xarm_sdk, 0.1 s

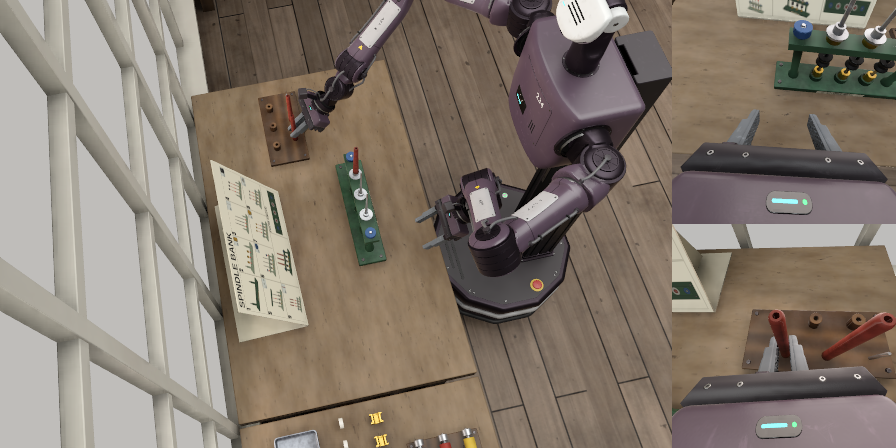R 687 -282 59, 70 9 -70, 13 -99 0, 14. L 400 138 95, 71 -1 -70, 0 -100 0, 69. Base. Camera 745 768 1744, -6 -39 -92, -98 21 -2
right.set_servo_cartesian([687.3, -282.2, 59.3, -180.0, -45.2, 7.2])
right.set_gripper_position(109)
left.set_servo_cartesian([400.2, 138.3, 95.4, 179.7, -45.3, -0.1])
left.set_gripper_position(537)
base.move(0.0, 0.0, 0.0)

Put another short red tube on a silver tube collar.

right.set_servo_cartesian([687.1, -282.5, 74.0, -180.0, -45.2, 7.2])
right.set_gripper_position(78)
left.set_servo_cartesian([400.0, 138.4, 95.5, 179.7, -45.3, 0.0])
base.move(0.2, 0.0, 0.0)
